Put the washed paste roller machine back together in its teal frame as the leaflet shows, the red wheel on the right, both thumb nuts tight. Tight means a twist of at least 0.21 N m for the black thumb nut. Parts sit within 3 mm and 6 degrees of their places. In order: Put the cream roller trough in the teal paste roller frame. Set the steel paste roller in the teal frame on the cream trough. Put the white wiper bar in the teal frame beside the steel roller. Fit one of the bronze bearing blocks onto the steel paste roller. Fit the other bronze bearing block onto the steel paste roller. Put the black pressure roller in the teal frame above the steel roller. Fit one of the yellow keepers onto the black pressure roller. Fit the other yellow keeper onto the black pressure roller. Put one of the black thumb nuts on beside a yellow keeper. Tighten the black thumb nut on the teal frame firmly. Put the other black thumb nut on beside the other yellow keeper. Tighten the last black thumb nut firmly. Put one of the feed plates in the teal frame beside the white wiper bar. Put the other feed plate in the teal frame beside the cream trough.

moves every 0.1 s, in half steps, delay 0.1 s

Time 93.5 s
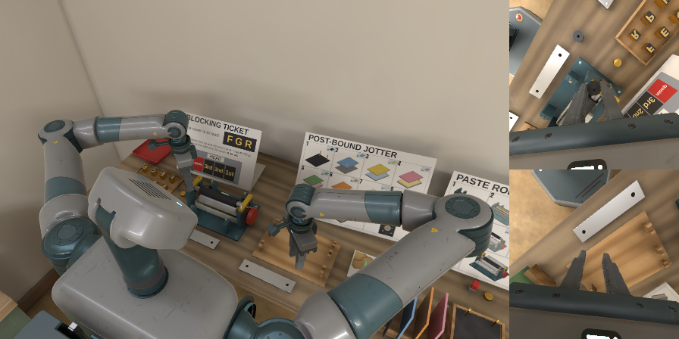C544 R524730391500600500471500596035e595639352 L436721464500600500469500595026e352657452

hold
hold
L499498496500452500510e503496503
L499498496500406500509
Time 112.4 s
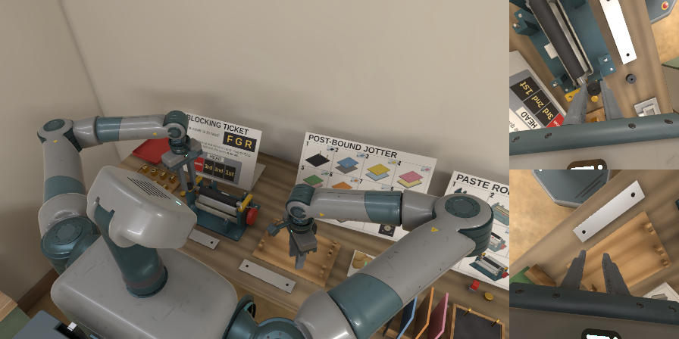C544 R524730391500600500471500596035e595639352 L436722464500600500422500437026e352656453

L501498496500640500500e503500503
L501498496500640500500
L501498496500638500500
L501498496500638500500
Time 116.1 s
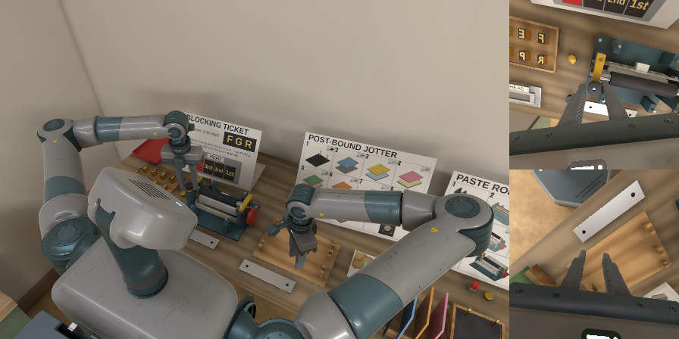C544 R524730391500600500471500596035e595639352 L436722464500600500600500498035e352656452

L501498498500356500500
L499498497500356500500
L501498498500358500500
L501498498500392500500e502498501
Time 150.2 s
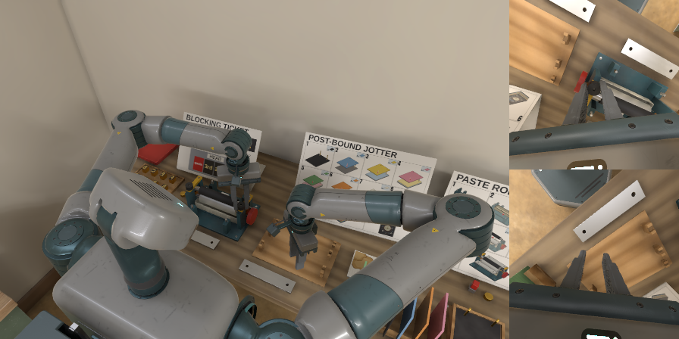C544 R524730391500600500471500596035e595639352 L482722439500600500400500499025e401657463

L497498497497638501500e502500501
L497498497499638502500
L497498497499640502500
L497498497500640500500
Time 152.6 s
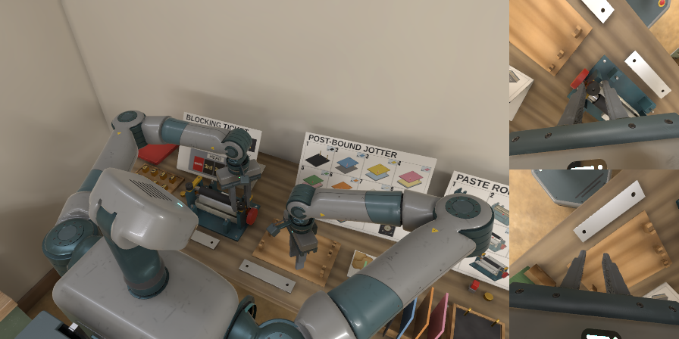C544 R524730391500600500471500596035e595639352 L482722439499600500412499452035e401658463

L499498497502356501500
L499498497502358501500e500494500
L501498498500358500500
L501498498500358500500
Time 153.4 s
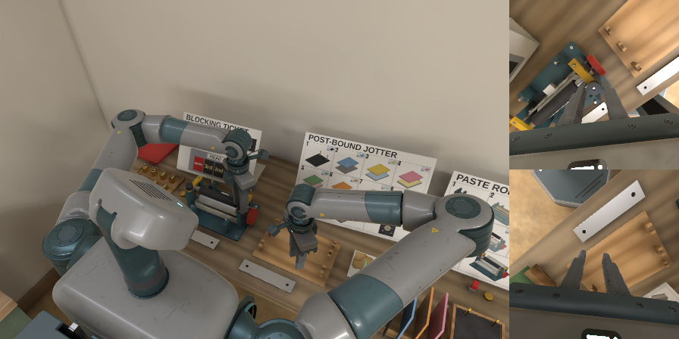C544 R524730391500600500471500596035e595639352 L482722439500600500557500418035e401657463

L498498499502358501500
L498498499502358501500
L499498497500358500500
L499498497500358500500
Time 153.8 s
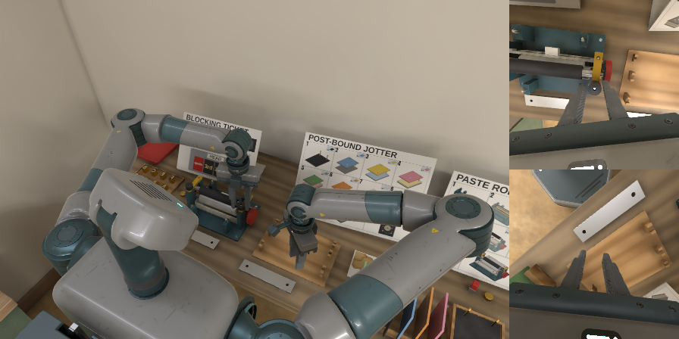C544 R524730391500600500471500596035e595639352 L482722439499600500599501487035e401656463

L499498497500358500500
L499498497502358501500e504496499
L499498497502390501500
L499498497500436500500
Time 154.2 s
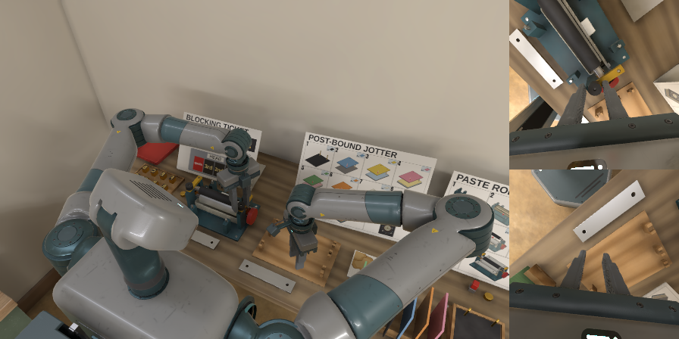C544 R524730391500600500471500596035e595639351 L482722439500600500576500565035e401656463

hold
L498498499500494500500
hold
hold
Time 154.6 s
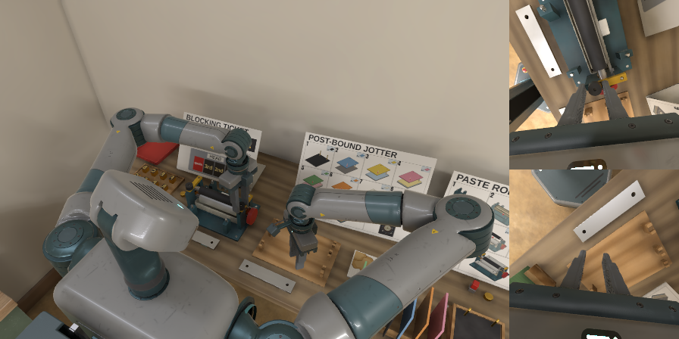C544 R524730391500600500471500596035e595639351 L482722439500600500563500578035e401655463

L499498497500546500480
L499498497500590500500
L499500497500626500500e502504501
L497500495500636500500
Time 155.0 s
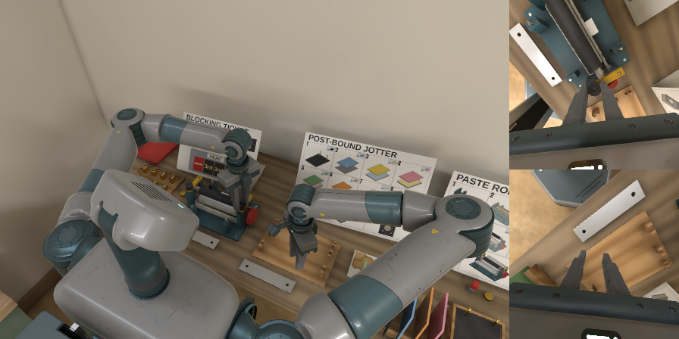C544 R524730391500600500471500596035e595639351 L482722439500600500583500555025e401656463

L497500495498640499500
L497500495498640499500
L497500495498640499500
L496500494498640499500e498502499
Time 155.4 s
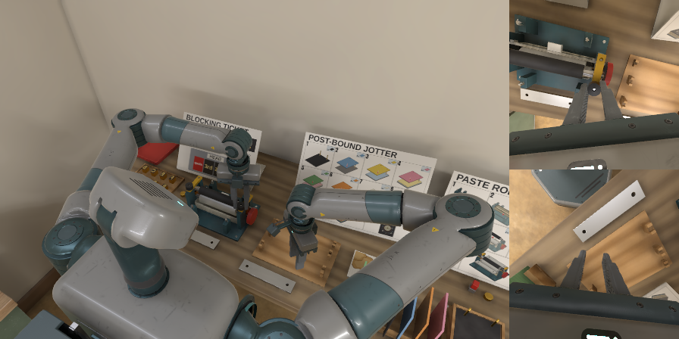C544 R524730391500600500471500596035e595639352 L482722439500600500598500478025e401656463

L496500494498640499500
L495500496498640499500
L495500496498640499500
L495500496498640499500
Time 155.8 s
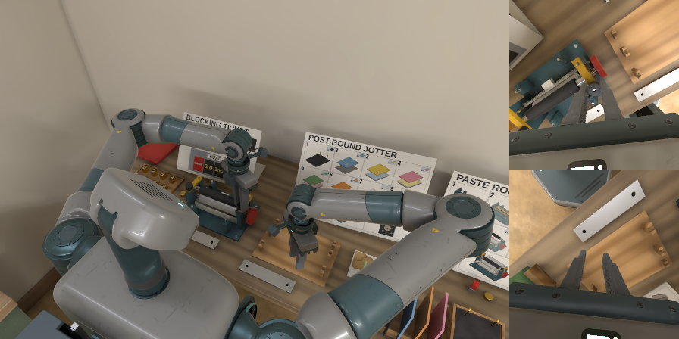C544 R524730391500600500471500596035e595639351 L483722439500600500551500414025e401656463

L495500496498640499500
L495500496497640501500e499504502
L495500496497640501500
L494500498497640501500
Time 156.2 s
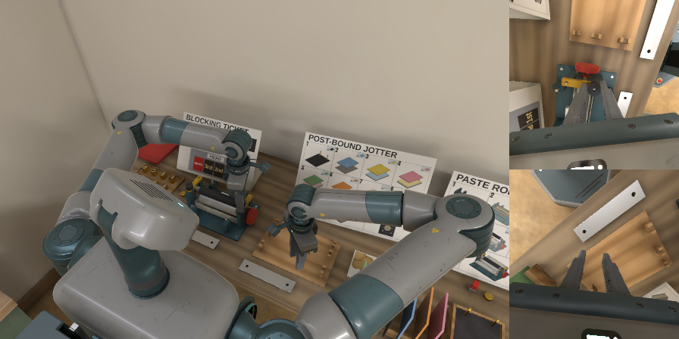C544 R524730391500600500471500596035e595639351 L483722439500600500472500404025e401657463

L494500498499640502500
L494500498499640502500
L494500498499640502500e499500502
L494500498499636502500
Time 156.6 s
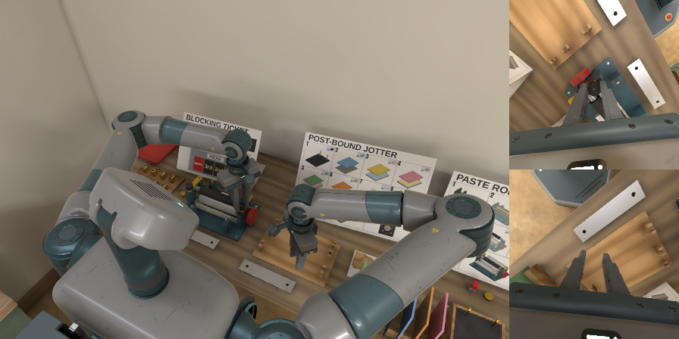C544 R524730391500600500471500596035e595639352 L482722439500600500411500455025e401658463

L496500499499618502500
L496500499499596502500
L496500499499578502500
L496500499499572502500
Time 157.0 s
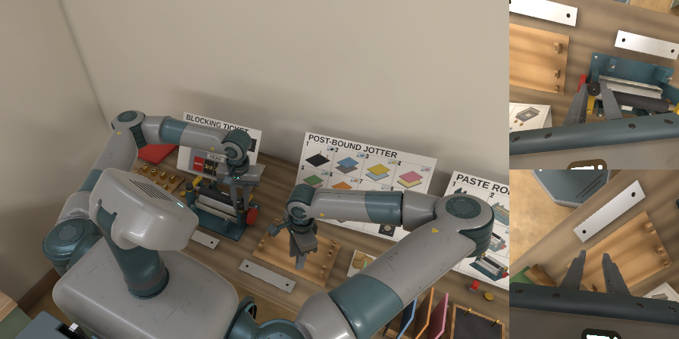C544 R524730391500600500471500596035e595639352 L482722439500600500402500520025e401658463

L496500499499570502500
L496500499499570502500
L496500499499570502500
L496500499500566500500e502496501
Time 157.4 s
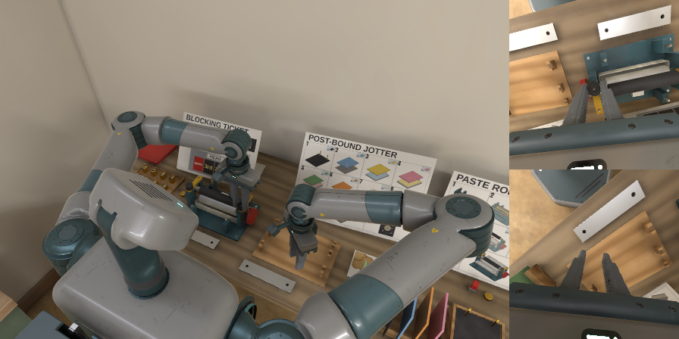C544 R524730391500600500471500596035e595639352 L482722439500600500418500558025e401658463

L498500499500554500500
L498500499500540500500
L498500499500530500500
L498498499500490500500
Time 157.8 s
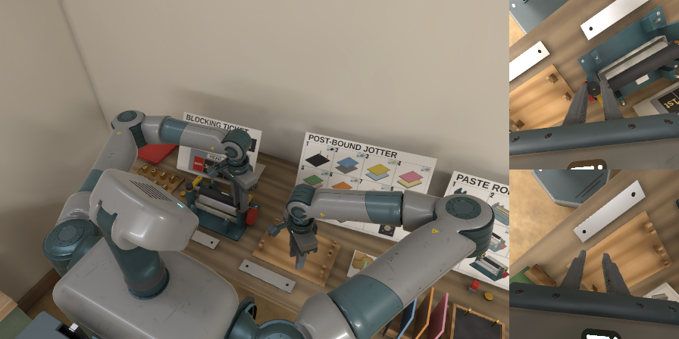C544 R524730391500600500471500596035e595639351 L482722439500600500439500579025e401658463

hold
hold
hold
hold
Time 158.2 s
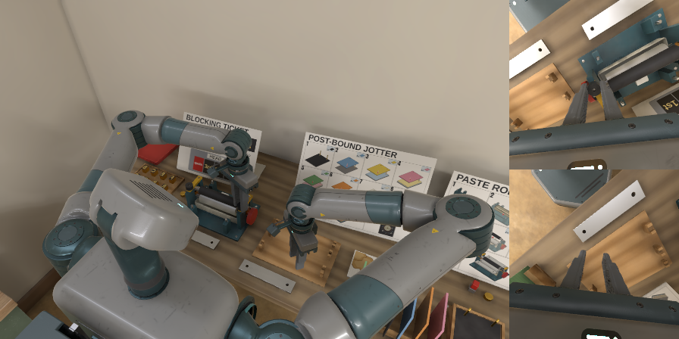C544 R524730391500600500471500596035e595639351 L482722439500600500435500576025e401658463

R498498499500500500522 L498498499500496500521
hold
L499498497
hold
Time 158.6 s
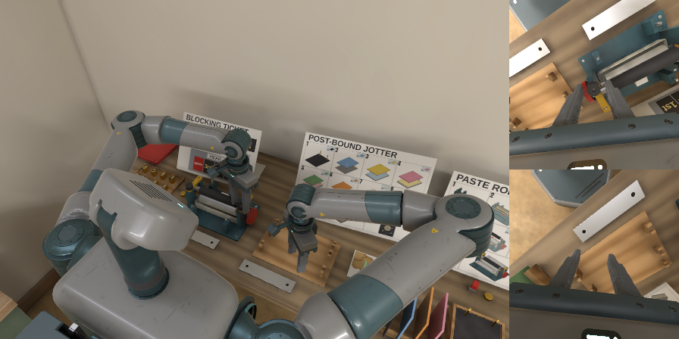C544 R524730391500600500471500596057e595639351 L482722439500600500434500575046e401658463

R492500498500506500500 L498482499
R482502496500518500500 L494456500
R466506495500534500500 L470432513500496500500
R449508494500550500500 L434422529500492500500
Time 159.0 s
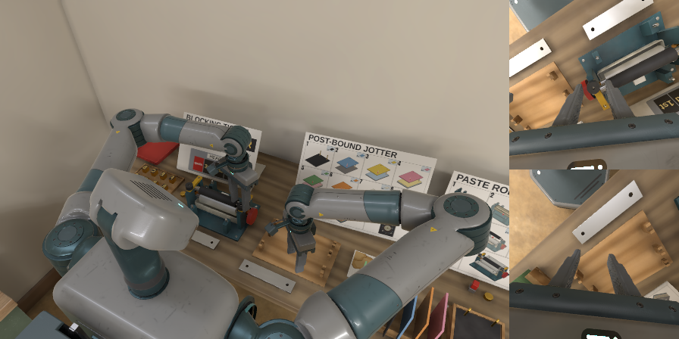C544 R523731391500600500477500597057e594639352 L482718439500600500433500574046e401656463

R437510494500562500500 L395430550500486500500
R428510494500568500500e457506562 L368450562500482500500
R428510494500570500500 L356468569500480500500
R432510495500568500500 L353476570500480500500e351496466
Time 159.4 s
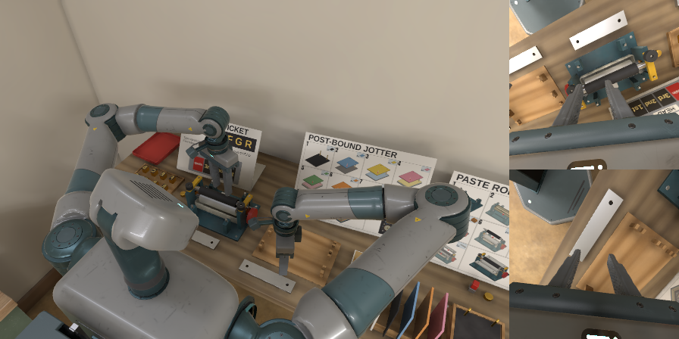C544 R512733390500600500512500599057e589640361 L465707448501600500427500569046e385651462

R443508494500560500500 L353480570499480502500e352496458
R456506494502546501500 L353478570501480503500
R472504495502530501500 L353480570501480503500
R487502496 L353480570502480501500
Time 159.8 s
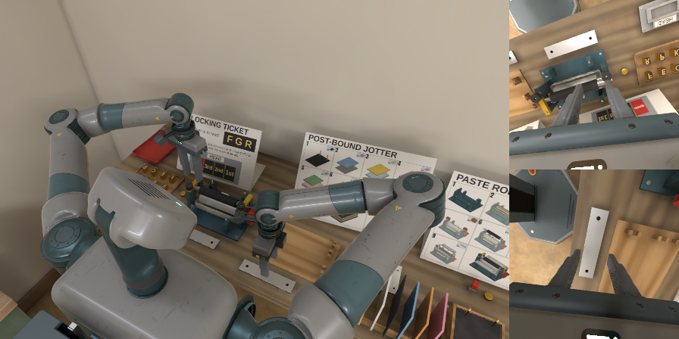C544 R503734390500600500544500590057e582641370 L440704460501600500420501560046e359650455

L356480569502480501500
L358480567501480503500
L373482560501482503500
L400484548499486502500
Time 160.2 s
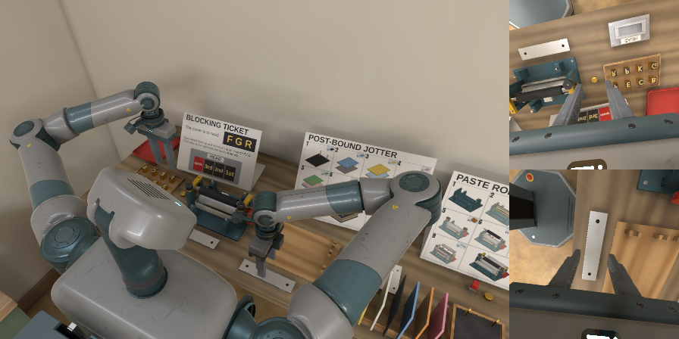C544 R502734390500600500548500588057e581642372 L418701471501600500414501551046e338651445

L435488531
L466492514501496503500
hold
hold
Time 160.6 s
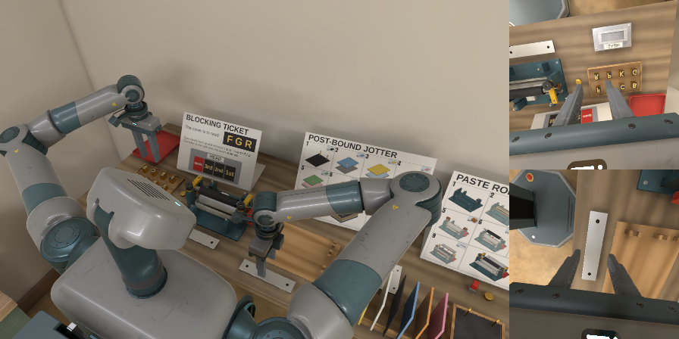C544 R502734390500600500548500588057e581642372 L404699478500600500411501546046e331652439

hold
R499498497
hold
hold
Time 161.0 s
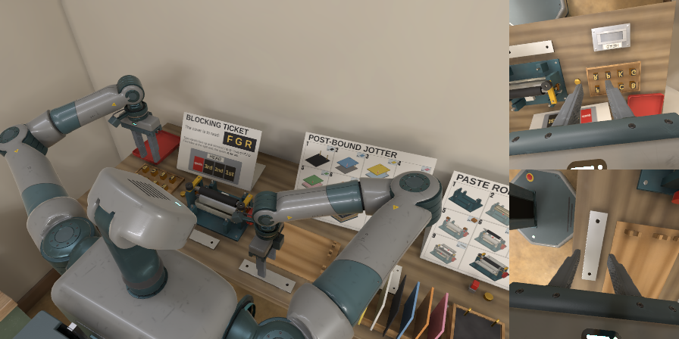C544 R502734390500600500548500588057e581642372 L404699478500600500411500545046e331652439

L503498497
R501500498 L505498497
hold
hold
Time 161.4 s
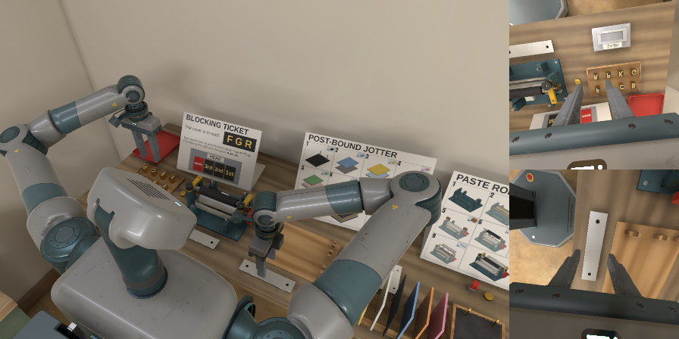C544 R502734390500600500548500588057e581642372 L404699478500600500411500545046e331652440

R499498497 L501496496
hold
hold
R501528496
R502556494
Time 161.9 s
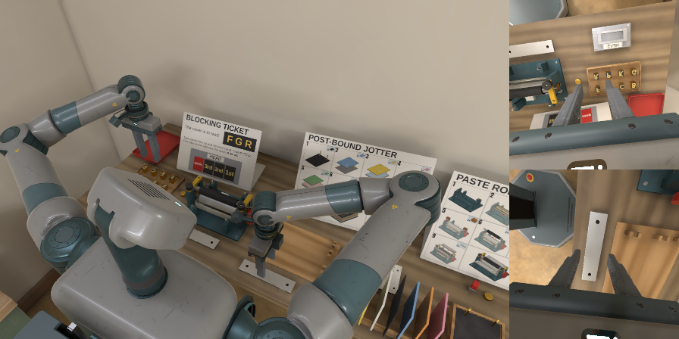C544 R501734390500600500548500588057e580642372 L404699478500600500411500545046e331652440

R502576492
R502570494500502500500
R499548496
hold
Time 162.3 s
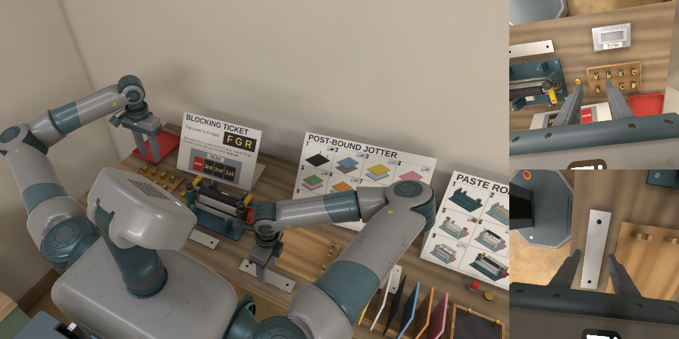C544 R502745389500600500548500588057e580651373 L404699478500600500411500545046e331652440

hold
hold
hold
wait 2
R501498496500500500475
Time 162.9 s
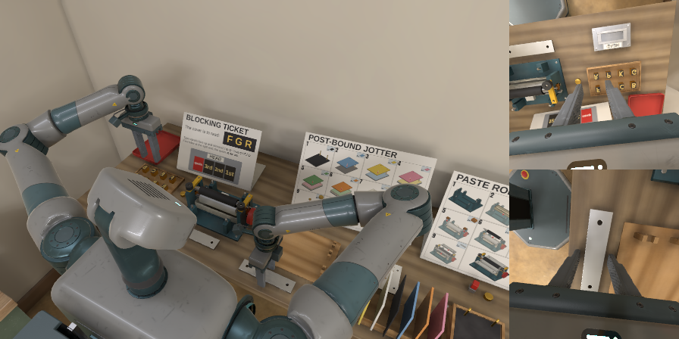C544 R501748389500600500548500588057e580654374 L404699478500600500411500545046e331652440

hold
hold
hold
R501484498
R501454498e504458495
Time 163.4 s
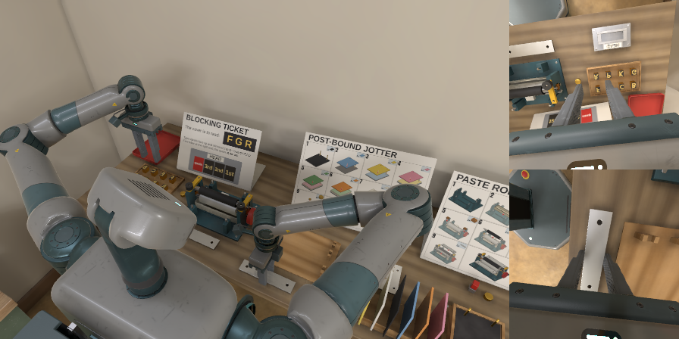C544 R501748389500600500548500588040e580654374 L404699478500600500411500545046e331652440

R498414506e503428490 Le499494502
R494378517e500404487
R484366541e485400495
R470374572e464414514
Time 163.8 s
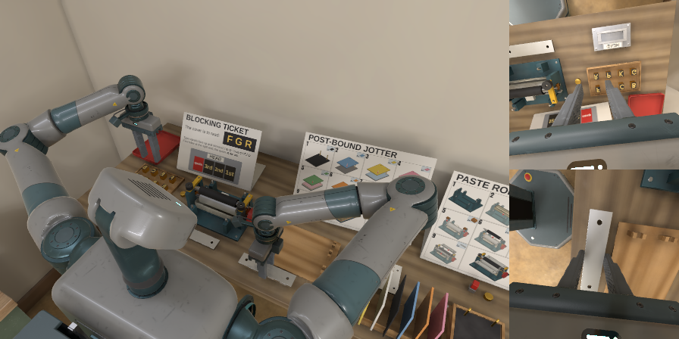C544 R501736390500600500548500588040e580644373 L404699478500600500411500545046e331651439

R457400606e445438535
R447426630500498500500e431462551
R443446641e421484561
R440456647e414494564
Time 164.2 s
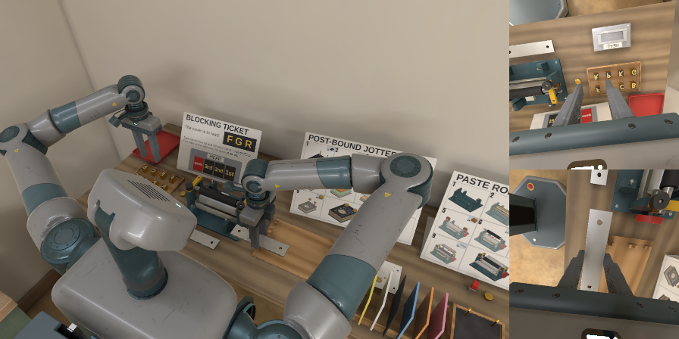C544 R495718406500600499548501588040e572631377 L404699478500600500411500545046e331652439

R440460647e407500565
R441460649504500501500e402502563
R441460649e394506560
R441460649e384508559
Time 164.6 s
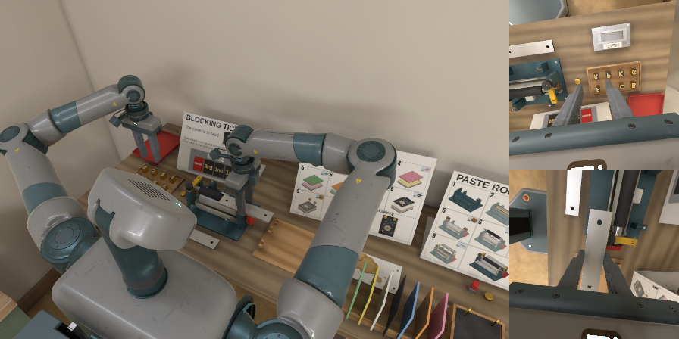C544 R485711431500600498548501588040e557631388 L404699478500600500411500545046e331651440

R442470645
R443482641504498499500
R452510623
R463540593
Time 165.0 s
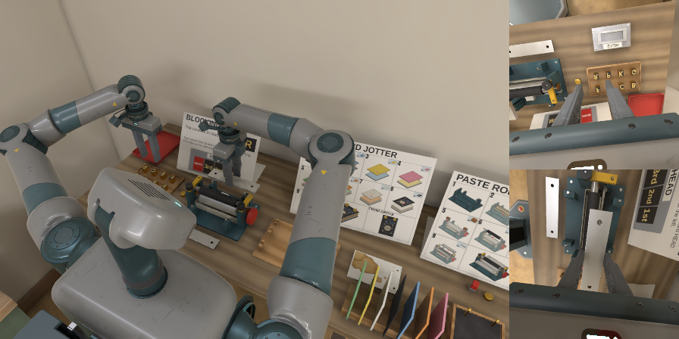C544 R475706457499600498547502588040e536633398 L404699478500600500411500545046e331651440

R478570560
R492588531
R499590515
R501582503
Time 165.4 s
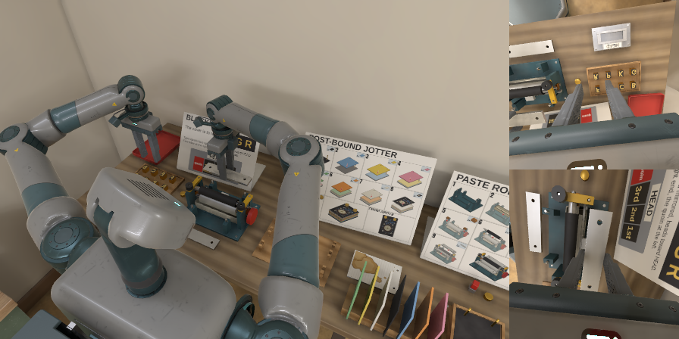C544 R470715470500600499547501588040e523641403 L404699478500600500411500545046e331651440

R501560498
R501534496500500500500
R501512496
hold
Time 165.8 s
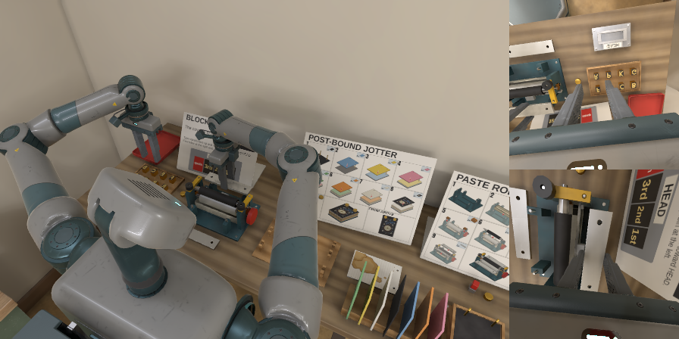C544 R470727471500600500547500588040e523648404 L404699478500600500411500545046e331651440

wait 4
R503496497
hold
hold
R501498496
R499502497498502499500
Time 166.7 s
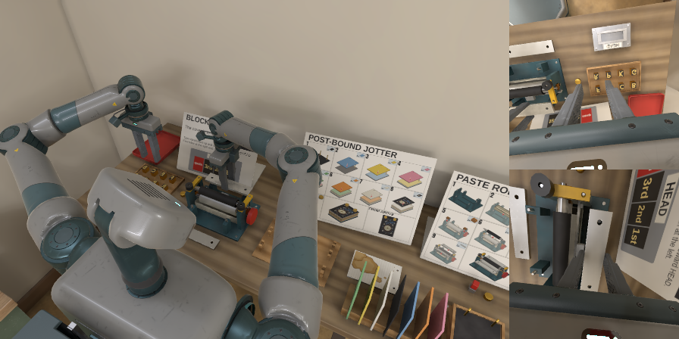C544 R470727471500600500547500588040e523649404 L404699478500600500411500545046e331651440

R499506497
R499508497
R499510496
R499510496
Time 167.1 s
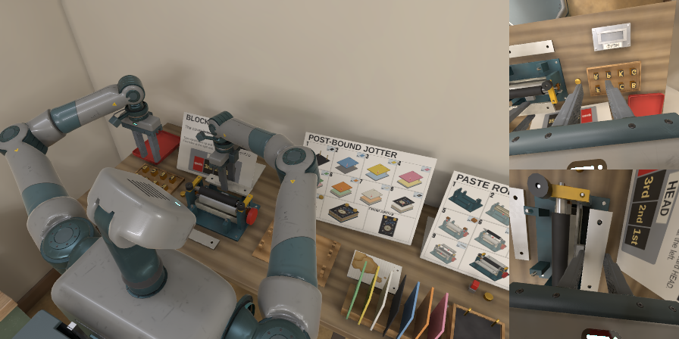C544 R470729471500600499548501588040e522649404 L404699478500600500411500545046e331651440

R499512496
R501512496
R501512496
R501510496
